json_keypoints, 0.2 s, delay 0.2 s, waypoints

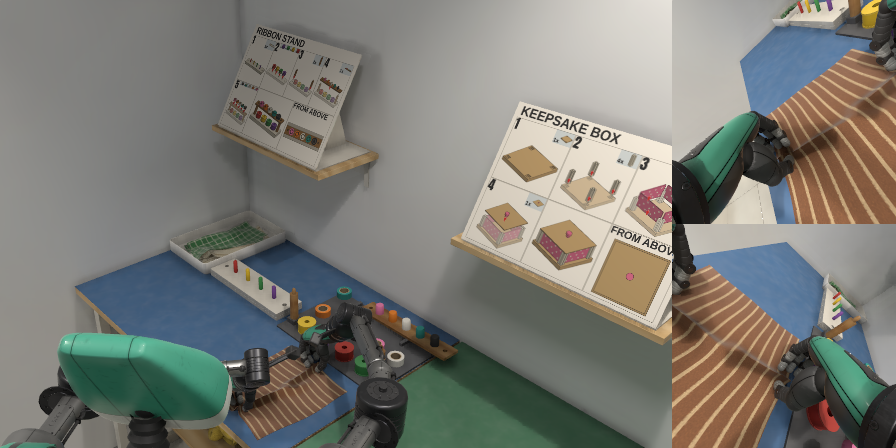R 743 -216 14, -1 4 -100, 70 72 2, 19, tips 16 34 121, 21 65 123, 4 72 124, -13 70 121, -28 72 109. L 600 -59 14, 5 0 -100, -78 -62 -4, 18, tips 16 -36 121, 21 -65 124, 4 -71 125, -13 -70 122, -28 -71 109. Base. Camera -679 -285 1165, 88 1 -47, 2 -100 1
{"right": {"points": [743.8, -220.1, 133.7, 729.0, -229.7, 13.4, 756.5, -201.4, 14.2], "thumb": [15.6, 33.8, 121.4], "index": [21.1, 64.9, 123.3], "middle": [3.8, 71.6, 124.0], "ring": [-12.8, 69.8, 121.5], "little": [-27.8, 71.7, 108.9]}, "left": {"points": [594.2, -58.7, 134.0, 585.2, -70.9, 13.5, 614.8, -47.5, 14.8], "thumb": [16.4, -35.7, 121.1], "index": [20.8, -65.4, 123.8], "middle": [4.2, -71.4, 124.6], "ring": [-12.7, -69.8, 121.6], "little": [-28.0, -71.4, 109.1]}, "base": [0.0, 0.0, 0.000]}

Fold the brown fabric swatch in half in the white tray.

{"right": {"points": [745.3, -219.7, 130.0, 735.3, -224.4, 10.0, 751.8, -207.5, 10.3], "thumb": [16.6, 42.4, 119.5], "index": [21.1, 58.3, 123.1], "middle": [3.8, 63.9, 123.7], "ring": [-12.8, 63.0, 121.5], "little": [-27.8, 65.8, 108.9]}, "left": {"points": [594.7, -58.6, 131.7, 591.9, -65.6, 11.4, 610.2, -51.2, 12.4], "thumb": [16.7, -43.5, 119.2], "index": [20.7, -60.1, 122.9], "middle": [4.3, -63.7, 123.8], "ring": [-12.7, -63.6, 121.6], "little": [-27.2, -65.3, 109.2]}, "base": [-0.1, -0.1, 0.000]}
